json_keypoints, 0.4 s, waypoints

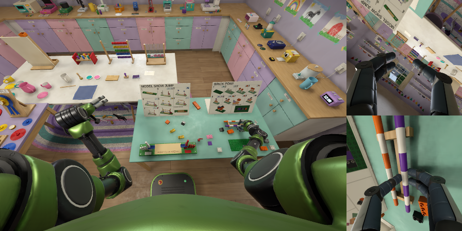R 535 -600 788, 47 0 -88, -88 1 -47, 9, tips 0 -12 145, 12 14 146, -12 14 146. L 543 396 1165, 87 -21 -44, -8 83 -55, 36, tips 0 27 146, 12 -26 147, -12 -26 146. Base. Head -2 58. Camera 102 -4 1694, 53 -2 -85, -4 -100 0
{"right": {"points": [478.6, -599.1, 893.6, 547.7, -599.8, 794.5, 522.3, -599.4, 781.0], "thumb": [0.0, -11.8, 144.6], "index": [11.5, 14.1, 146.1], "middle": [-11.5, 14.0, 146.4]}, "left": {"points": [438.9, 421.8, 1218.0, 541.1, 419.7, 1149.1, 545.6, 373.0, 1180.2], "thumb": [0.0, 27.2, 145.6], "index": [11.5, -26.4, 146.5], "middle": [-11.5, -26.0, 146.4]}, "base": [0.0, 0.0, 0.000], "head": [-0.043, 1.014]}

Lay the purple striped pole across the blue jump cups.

{"right": {"points": [478.1, -598.9, 920.6, 543.3, -599.5, 819.4, 525.7, -599.2, 810.0], "thumb": [0.0, -0.3, 139.6], "index": [11.5, 4.6, 142.8], "middle": [-11.5, 4.3, 142.8]}, "left": {"points": [438.8, 422.1, 1218.1, 540.9, 419.8, 1149.1, 545.4, 372.9, 1180.4], "thumb": [0.0, 26.9, 145.5], "index": [11.5, -26.5, 146.4], "middle": [-11.5, -25.9, 146.3]}, "base": [-0.1, -0.2, 0.000], "head": [-0.046, 1.014]}
